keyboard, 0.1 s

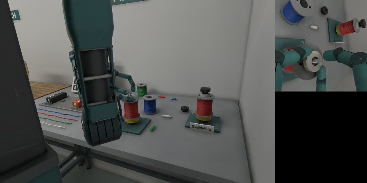R -40 227 675, 79 59 16, 46 -40 -79, 29, tips 0 -28 152, 11 7 147, -24 14 152. Base. Camera 377, -2 31 95, 100 6 0

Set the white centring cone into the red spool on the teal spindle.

> x15
